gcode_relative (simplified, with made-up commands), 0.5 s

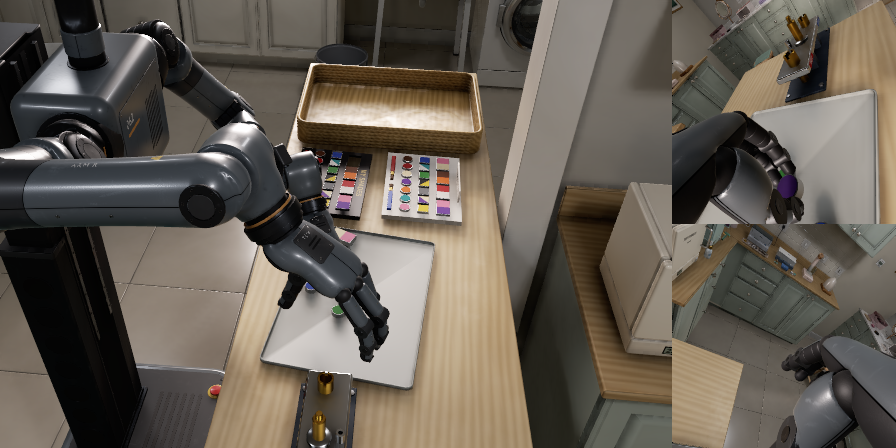R 503 -486 451, 0 0 -100, 94 -35 0, 96, tips 17 -13 122, 29 106 123, 6 107 125, -18 107 121. L 446 -33 74, 0 -5 -100, -53 85 -4, 21, tips 17 -26 123, 25 -65 124, 6 -63 125, -13 -41 59. Base. Camera 534 -1025 1033, -4 77 -63, 100 7 2

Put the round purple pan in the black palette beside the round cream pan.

T2 G91 G1 X20.9 Y134.6 Z0.8 A0.8 B0.8 C16.5 S6.6
T2 M100 (thumb) -0.6 -1.1 0.2
